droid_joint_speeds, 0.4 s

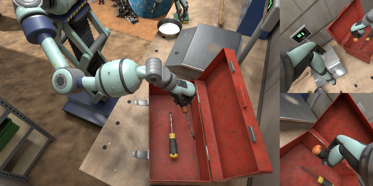R joints 61 35 -41 74 53 -69 -7, 722 -277 153, 12 -11 -99, 89 46 6, 14, tips 15 26 124, 15 66 125, 7 45 63, -10 43 55. L joints 102 14 -79 96 -114 96 -102, 556 -31 326, 0 0 -100, -100 0 0, 96, tips 15 12 123, 21 -106 124, 4 -106 125, -13 -107 122. Torso joints 461. Camera 737 -658 803, -24 46 -85, 91 41 -4

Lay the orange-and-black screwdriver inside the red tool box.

[-0.19, -0.08, -0.02, -0.20, 0.02, 0.31, -0.26, 1.00, 0.000, 0.000, 0.000, 0.000, 0.000, 0.000, 0.000, 0.000, 0.000, 0.000, 0.000, 0.000, 0.00, 0.00, 0.00, 0.01, 0.00, 0.00, 0.01, 0.00, 0.000, 0.000, 0.000, 0.000, 0.000, 0.000, 0.000, 0.000, 0.000, 0.000, 0.000, 0.000, 0.000]
